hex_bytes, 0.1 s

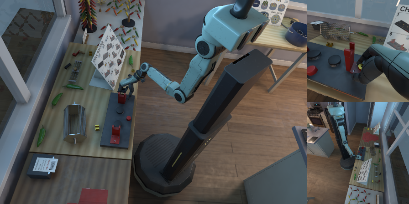R -16 1288 930, -4 88 -48, -100 0 8, 20, tips 20 30 148, 20 85 151, 8 53 89, -13 48 79. Base. Camera 1352, 12 81 57, 99 -15 0

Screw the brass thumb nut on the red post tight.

79E8227BD800800800D9A8008008007FE7EC7FA800800800800800800801800803
